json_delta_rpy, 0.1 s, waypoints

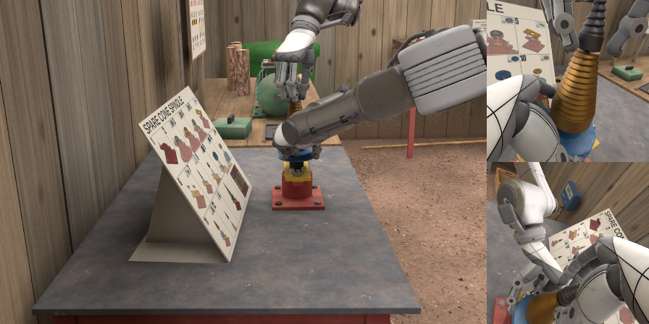R 613 -79 252, 0 -1 -100, 57 82 -1, 30, tips 15 28 134, 26 74 135, 7 74 135, -11 43 71. L 607 -74 123, -21 -69 -69, -93 35 -6, 42, tips 13 -14 133, 27 -96 135, 7 -49 67, -11 -47 60. Base. Camera 666 1177 474, 6 -96 -29, -100 -5 -3

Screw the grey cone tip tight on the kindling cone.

{"right": {"position": {"x": 2.9, "y": 1.4, "z": 1.7}, "rotation": {"roll": 0.4, "pitch": 0.0, "yaw": 16.9}, "thumb": {"thumb_x": -0.4, "thumb_y": -1.1, "thumb_z": -0.1}, "index": {"index_x": -0.2, "index_y": 0.1, "index_z": -0.4}, "middle": {"middle_x": 0.0, "middle_y": 0.4, "middle_z": 0.0}, "ring": {"ring_x": 0.0, "ring_y": 0.0, "ring_z": 0.1}}, "left": {"position": {"x": 0.4, "y": -0.1, "z": 0.5}, "rotation": {"roll": 0.1, "pitch": 0.2, "yaw": 0.0}, "grip": 0.27, "thumb": {"thumb_x": -8.0, "thumb_y": -48.9, "thumb_z": -16.1}, "index": {"index_x": -4.9, "index_y": 58.3, "index_z": -17.8}, "middle": {"middle_x": 0.0, "middle_y": 0.0, "middle_z": -0.1}, "ring": {"ring_x": 0.0, "ring_y": -0.1, "ring_z": 0.0}}, "base": {"forward": 0.4, "left": 0.0, "turn_left": 0.0}}
